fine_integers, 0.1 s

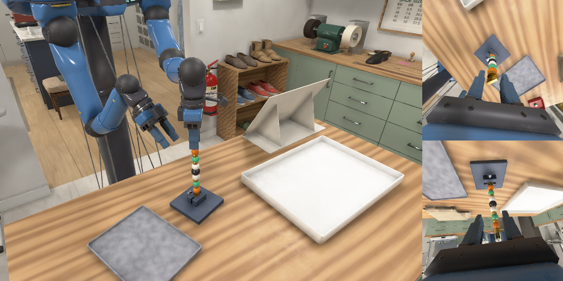R 554 -148 242, 67 15 -73, -22 98 0, 42. L 650 -128 268, 0 0 -100, 63 -78 0, 35. Base. Camera 1186 -654 730, -57 64 -52, 75 66 0
55371,-14804,24168,-2611,23790,1046,4219,64978,-12771,26788,29586,10478,29,3492,0,0,0

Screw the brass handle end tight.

55367,-14795,24168,-2608,23785,1043,4219,64991,-12707,26742,26267,17219,15,3492,10,7,2
